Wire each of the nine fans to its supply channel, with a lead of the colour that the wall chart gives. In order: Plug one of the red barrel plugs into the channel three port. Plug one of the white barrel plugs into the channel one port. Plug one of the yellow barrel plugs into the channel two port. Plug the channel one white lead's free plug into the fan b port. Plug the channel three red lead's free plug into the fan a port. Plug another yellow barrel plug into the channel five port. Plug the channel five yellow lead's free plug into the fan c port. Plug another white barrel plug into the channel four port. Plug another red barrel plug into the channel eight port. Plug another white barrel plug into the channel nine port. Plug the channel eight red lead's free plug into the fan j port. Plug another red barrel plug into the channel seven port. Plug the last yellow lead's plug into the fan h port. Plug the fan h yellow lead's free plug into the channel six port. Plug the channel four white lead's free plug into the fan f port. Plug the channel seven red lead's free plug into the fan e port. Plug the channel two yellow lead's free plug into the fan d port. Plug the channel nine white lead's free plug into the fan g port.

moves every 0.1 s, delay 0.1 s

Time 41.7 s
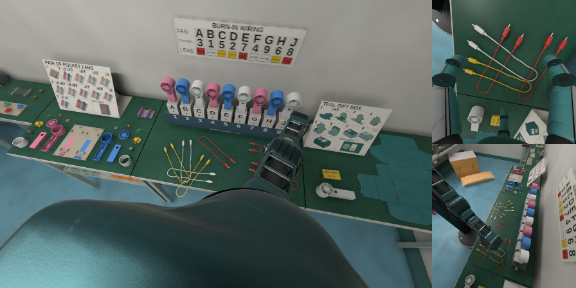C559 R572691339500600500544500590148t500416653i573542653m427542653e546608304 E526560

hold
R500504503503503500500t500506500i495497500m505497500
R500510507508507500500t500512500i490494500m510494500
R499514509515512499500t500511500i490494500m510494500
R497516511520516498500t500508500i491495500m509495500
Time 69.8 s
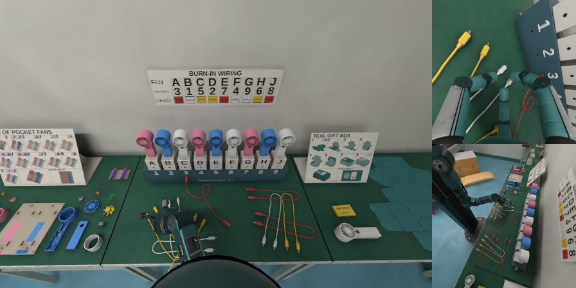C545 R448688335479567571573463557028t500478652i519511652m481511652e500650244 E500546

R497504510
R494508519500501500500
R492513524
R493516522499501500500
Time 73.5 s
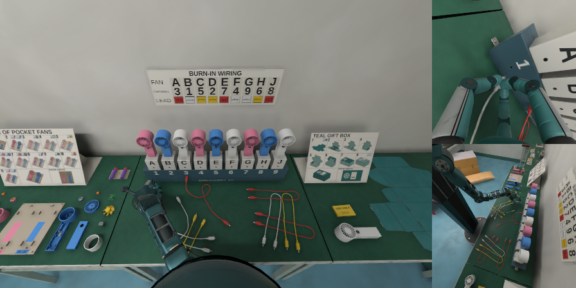C545 R426686363497554584586458530001t500488650i500500644m489506651e483645267 E500546

Rt499519489i495496497m521482482
Rt499519489i495496497m521482482
R501501501t499520488m521482482
Rt499520488i495496497m522481481
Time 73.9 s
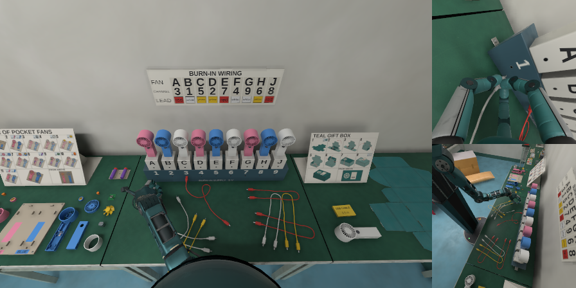C545 R426686362497554584586458530001t500487651i501500645m489507651e483645267 E500546

Rt499520488i495497497m522481481
Rt499520487i496497497m522481481
Rt499520488i496497498m522481481
R499500503t499520488i496497498m522481481
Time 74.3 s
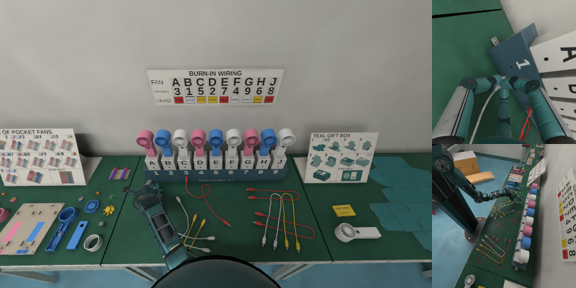C545 R426686363497554584586458530001t500487650i501500645m489507651e483645267 E500546

R499500510501500499500t499520488m522481481
R499500515502500499500t499520487i497497498m522480480
R500500516t499520487m522480480
R500500513t499521487m522480480
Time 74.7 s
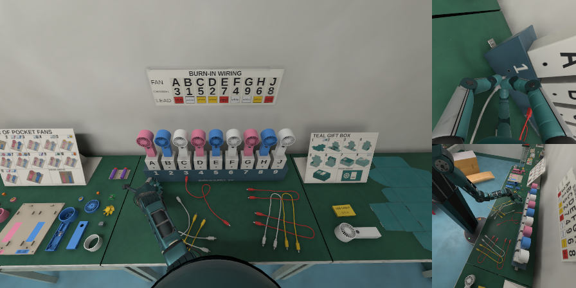C545 R426686367497553585585457530001t500487650i501501645m489507651e481644270 E500546

R500500510t499521487i497497498m522480480
R500501506t499521487i497497499m522480480
R500501504t499521487i497498499m522480480
R500502504t499521487i498498499m522480480
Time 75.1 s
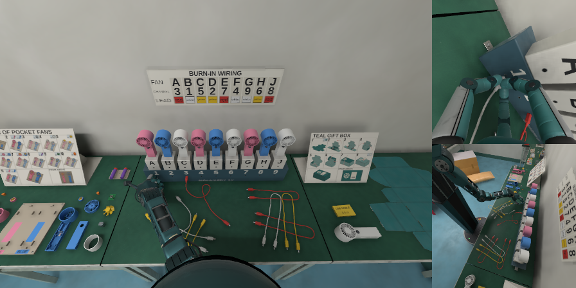C545 R426686371497553585585457530001t500487650i501501645m489507651e480642273 E500546

R500500505t499522486i496497498m524479478
R500499507t499525483i493495495m527477474
R499500509t499527481i490493493m529476470
R499500511t499528479i489492492m531475468
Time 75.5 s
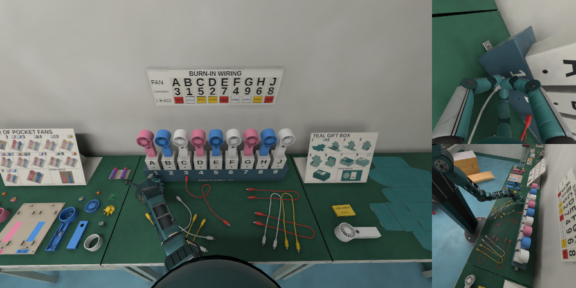C545 R426687373497553585585457530001t500488650i501501645m489506650e479641275 E500546

R500500512t498528479m531475468
R500500512t498528480i489493493m530475469
R500501511t498526482i490493493m529476470
R500501507t498526482i490493493m530475470
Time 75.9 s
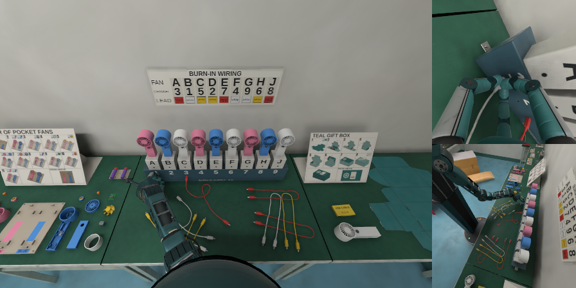C545 R426687375497553585585457530001t500488650i501500644m489507650e479640277 E500546

R500501503t500525484i481489482m532482473
R500500500
R500500497
R500500496
